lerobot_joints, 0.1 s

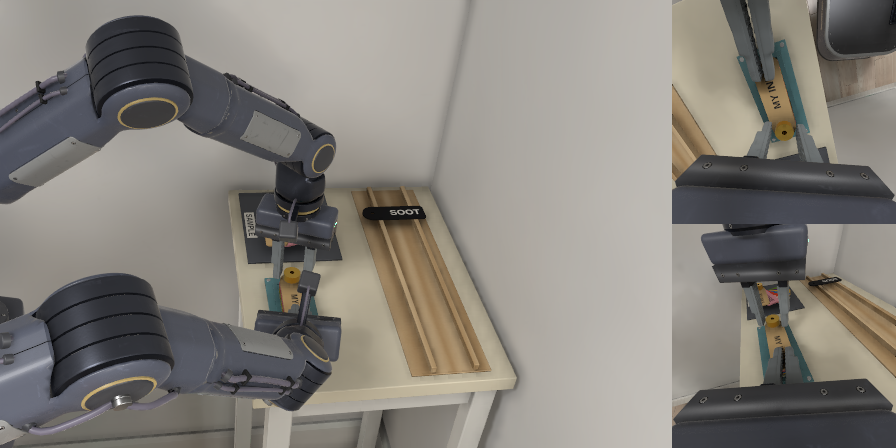R joints -26 79 4 67 71 37 55, 503 291 41, -2 89 -45, 100 3 0, 4. L joints -20 55 -66 91 40 54 30, 483 375 44, 0 0 -100, -99 15 0, 34. Torso joints 489. Base. Camera 525 -519 825, 1 80 -61, 99 6 10
{"right_j1.pos": -26.3, "right_j2.pos": 78.5, "right_j3.pos": 4.0, "right_j4.pos": 67.1, "right_j5.pos": 71.4, "right_j6.pos": 37.0, "right_j7.pos": 54.6, "right_grip.pos": 4, "left_j1.pos": -19.9, "left_j2.pos": 54.8, "left_j3.pos": -66.5, "left_j4.pos": 91.1, "left_j5.pos": 39.9, "left_j6.pos": 54.0, "left_j7.pos": 30.3, "left_grip.pos": 31, "t1.pos": 489.0, "forward.pos": 0.0, "left.pos": 0.0, "turn_left.pos": 0.0}

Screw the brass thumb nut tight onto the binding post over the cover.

{"right_j1.pos": -26.3, "right_j2.pos": 78.8, "right_j3.pos": 3.9, "right_j4.pos": 67.0, "right_j5.pos": 71.3, "right_j6.pos": 36.9, "right_j7.pos": 54.6, "right_grip.pos": 6, "left_j1.pos": -21.7, "left_j2.pos": 59.3, "left_j3.pos": -72.4, "left_j4.pos": 91.3, "left_j5.pos": 47.2, "left_j6.pos": 57.2, "left_j7.pos": 53.2, "left_grip.pos": 31, "t1.pos": 490.6, "forward.pos": 0.0, "left.pos": 0.0, "turn_left.pos": 0.0}
